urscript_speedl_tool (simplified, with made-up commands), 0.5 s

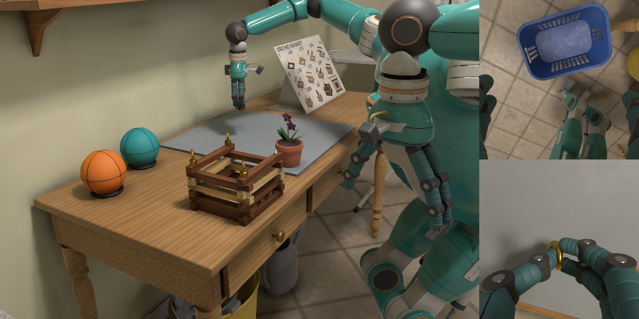R -16 384 1406, 1 100 2, -18 2 -98, 0, tips 0 -6 144, 12 8 146, -12 6 146. L 203 295 538, 0 100 0, -62 0 79, 126, tips 0 75 145, 12 -74 147, -12 -74 147. Base. Camera 514, -2 39 92, 100 5 0

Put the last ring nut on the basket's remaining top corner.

right: speedl(in_tool([0.054, 0.162, -0.041, -0.01, 0.00, -1.14]), a=5)
right: rq_move(255)
right: set_thumb([0.000, 0.000, 0.000])
right: set_index([0.000, 0.000, 0.000])
right: set_middle([0.000, 0.000, 0.000])
left: speedl(in_tool([0.000, 0.000, 0.000, 0.00, 0.00, 0.00]), a=5)
left: rq_move(0)
left: set_thumb([0.000, 0.000, 0.000])
left: set_index([0.000, 0.000, 0.000])
left: set_middle([0.000, 0.000, 0.000])
set_base([0.000, 0.000, 0.000])
